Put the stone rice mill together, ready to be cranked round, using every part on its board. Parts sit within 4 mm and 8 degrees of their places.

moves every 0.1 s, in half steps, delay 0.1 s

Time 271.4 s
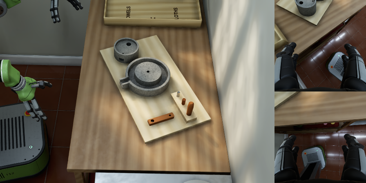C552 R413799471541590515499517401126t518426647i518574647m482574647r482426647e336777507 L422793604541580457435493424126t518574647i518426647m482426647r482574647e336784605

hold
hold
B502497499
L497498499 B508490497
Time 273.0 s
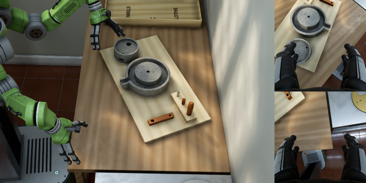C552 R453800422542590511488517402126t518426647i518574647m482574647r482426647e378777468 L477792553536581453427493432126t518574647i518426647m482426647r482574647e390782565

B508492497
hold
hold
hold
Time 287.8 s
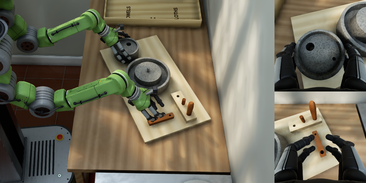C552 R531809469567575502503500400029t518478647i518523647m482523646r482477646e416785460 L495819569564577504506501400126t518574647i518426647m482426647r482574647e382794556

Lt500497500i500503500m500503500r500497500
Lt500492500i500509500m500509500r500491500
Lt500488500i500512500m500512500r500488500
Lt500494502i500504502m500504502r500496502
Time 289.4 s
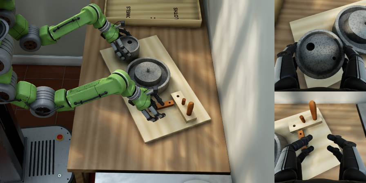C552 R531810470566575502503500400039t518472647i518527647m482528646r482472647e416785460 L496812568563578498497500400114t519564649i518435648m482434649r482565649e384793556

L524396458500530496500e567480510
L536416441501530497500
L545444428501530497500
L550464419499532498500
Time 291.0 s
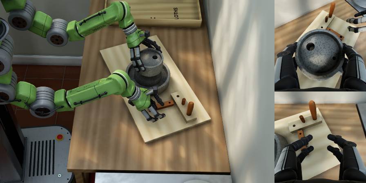C552 R531810469567575502503500400039t518472647i518528647m482528646r482472647e415786460 L521795528552577463442500418114t519564649i518435648m482434649r482565649e419780554

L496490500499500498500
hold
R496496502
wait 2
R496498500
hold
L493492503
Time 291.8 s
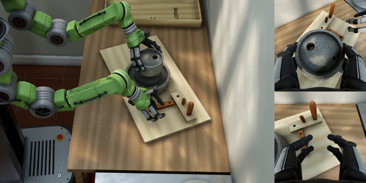C552 R531809470567575502503500400039t518472647i518528647m482528646r482472647e415785460 L521794528552577463442500418114t519564649i518435648m482435649r482565649e419780554

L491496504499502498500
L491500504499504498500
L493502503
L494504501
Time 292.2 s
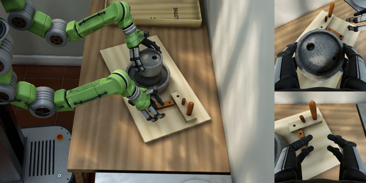C552 R531810470567575502503500400039t518472647i518528647m482528646r482472647e415786460 L521796529552576462441500419114t519564649i518435648m482435649r482565649e418781554

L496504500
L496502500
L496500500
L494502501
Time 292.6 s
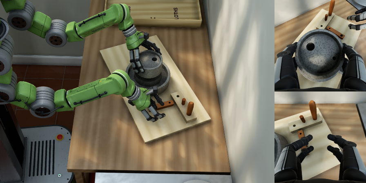C552 R531810470567575502503500400039t518472647i518528647m482528646r482472647e415786460 L521798529552576462441500419114t519564649i518435648m482434649r482565649e417782554

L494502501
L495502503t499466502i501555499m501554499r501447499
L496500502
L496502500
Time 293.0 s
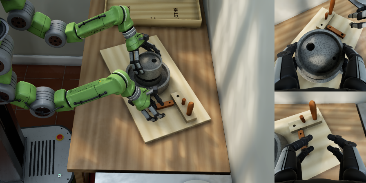C552 R531810470567575502503500400039t518472647i518528647m482528646r482472647e415786460 L520801529552576462441500419114t518564649i518435648m482434649r482565649e416783554

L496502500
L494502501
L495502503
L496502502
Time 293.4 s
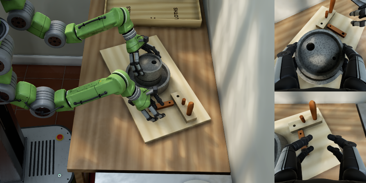C552 R531810470566575502503500400039t518472647i518528647m482528646r482472647e415786460 L520803529552576462441500419114t518564649i518435648m482434649r482565649e416783554

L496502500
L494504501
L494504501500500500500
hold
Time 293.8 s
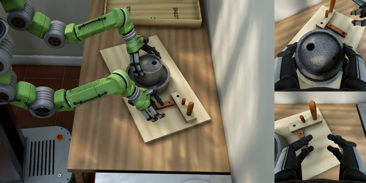C552 R531809469567575502503500400039t518472647i518528647m482528646r482472647e415785460 L521804529552576462441500419114t519564649i518435648m482434649r482565649e416783554

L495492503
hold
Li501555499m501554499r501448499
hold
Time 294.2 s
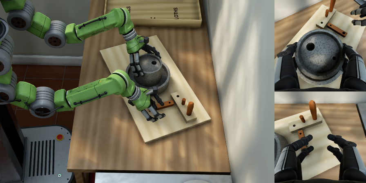C552 R531810469566575502503500400039t518472647i518528647m482528646r482472647e416786460 L521804529551577463441500419114t519564649i518435648m482434649r482565649e416783554

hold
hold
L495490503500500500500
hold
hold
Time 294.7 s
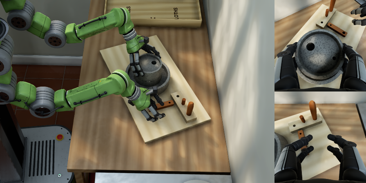C552 R531809469567575502503500400039t518472647i518528647m482528646r482472647e415786460 L520804529551578463441500419114t519564649i518435648m482434649r482565649e416783554

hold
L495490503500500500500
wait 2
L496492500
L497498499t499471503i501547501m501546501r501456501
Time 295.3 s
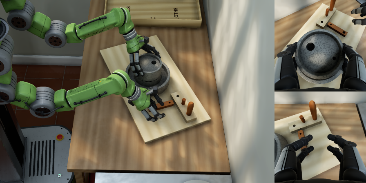C552 R531810470567575502503500400039t518472647i518528647m482528646r482472647e415786460 L520804529550578463441500419114t518564649i518435648m482434649r482565649e416783554

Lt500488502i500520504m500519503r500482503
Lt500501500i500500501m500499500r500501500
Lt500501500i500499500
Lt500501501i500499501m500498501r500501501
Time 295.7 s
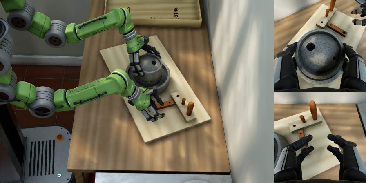C552 R531809470567575502503500400039t518472647i518528647m482528646r482472647e415785460 L521804529551578463441500419117t518566648i518433648m482434649r482566649e416783554

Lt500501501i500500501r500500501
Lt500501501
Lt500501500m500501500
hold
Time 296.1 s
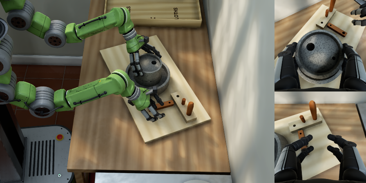C552 R531809470567575502503500400039t518472647i518528647m482528646r482472647e416785460 L520803529551578463441500419123t518569649i518430648m482431649r482568649e416783554

Lm500502500
Li500503501
Lm500501500
hold
R498498501 L496498500i500504501
R497498521500496500500 L496478500498500496500i500504502
R496498544500490500500 L497452499
R495496560500486500500 L490428507499492498500m500501501
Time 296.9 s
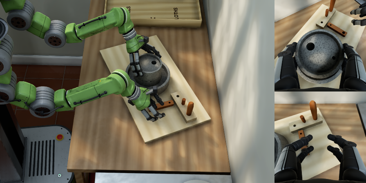C552 R531810471566575502504500400039t518472647i518528647m482528646r482472647e416785461 L520803529551577463441500419123t518569649i518431648m482431649r482567649e416783554

R496496562500484500500 L481420520501482502500i500500499
R498498556500486500500 L460450546502470504500t500502499i500497498m500498500r500502499
R497498546499488498500 L438490574502458504500t500504498i500494497m500496498r500504498
R496498529 L425516589500452504500i500494498m500496498r500505498
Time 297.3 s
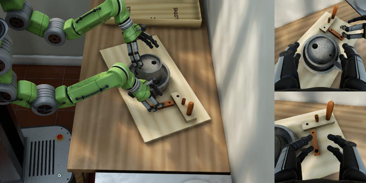C552 R531809484566575509514500401039t518472647i518528647m482528646r482472647e417785463 L516789534555577469451501413121t518569649i518433649m482432649r482568649e415780554

L424520591501450502500t500503499m500496498r500505498
R498498501 L428520587500454500500i500497499
L436520579499458498500
L444518569501462497500e441522501
